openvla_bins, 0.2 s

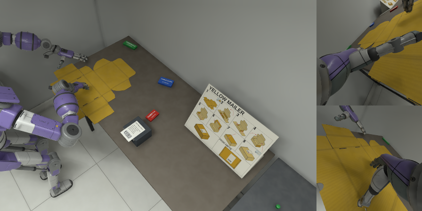R -493 -65 1508, 1 58 81, 35 -76 54, 96, tips 15 -18 119, 21 108 123, 4 111 124, -13 111 119. L -605 -295 1735, 18 57 80, -98 12 13, 96, tips 122 -3 32, 27 -143 97, 4 -153 102, -18 -145 98. Base. Camera 2026, 0 -59 -81

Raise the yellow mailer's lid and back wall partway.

110 121 145 127 121 116 255 128 124 127 128 130 128 128 128 128 128 128 128 134 123 137 122 142 149 255 128 128 128 128 128 128 128 128 128 128 128 128 128 128 128
